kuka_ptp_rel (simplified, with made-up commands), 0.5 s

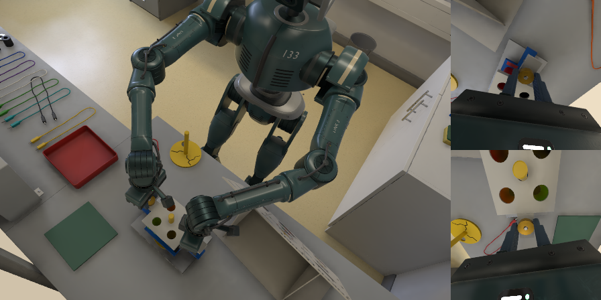R joints 86 7 -91 49 -92 86 -52, 595 -62 127, -1 0 -100, 100 7 -1, 31. L joints 82 12 -81 49 81 -89 -42, 611 109 129, 1 -3 -100, 98 20 0, 30. Torso joints 405. Base. Camera 816 209 941, -52 -20 -83, -54 83 14

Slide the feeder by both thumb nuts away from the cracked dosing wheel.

R: PTP_REL {A1 -0.01, A2 -0.01, A3 0.03, A4 -0.09, A5 0.04, A6 0.00, A7 -0.18}
R: GRIP(45.7)
L: PTP_REL {A1 0.02, A2 0.13, A3 0.02, A4 0.31, A5 0.03, A6 -0.07, A7 0.12}
L: GRIP(45.4)
